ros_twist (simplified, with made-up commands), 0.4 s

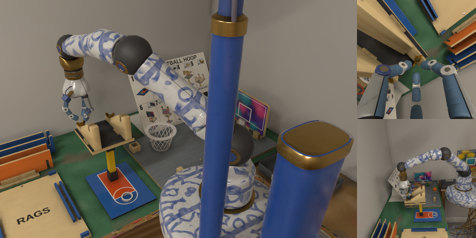R 569 248 1044, 0 -1 -100, 92 39 -1, 22, tips 0 -19 147, 16 10 146, -17 9 147. Base. Camera -461 493 1657, 72 -45 -53, -52 -85 1

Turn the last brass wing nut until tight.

twist: {linear: {x: 0.003, y: 0.020, z: 0.000}, angular: {x: 0.00, y: 0.02, z: 2.21}}
gripper: {position: 0.022}
thumb: {thumb_x: 0.000, thumb_y: 0.000, thumb_z: 0.000}
index: {index_x: 0.000, index_y: 0.000, index_z: 0.000}
middle: {middle_x: 0.000, middle_y: 0.000, middle_z: 0.000}
cmd_vel: {linear: {x: 0.000, y: 0.000}, angular: {z: 0.000}}
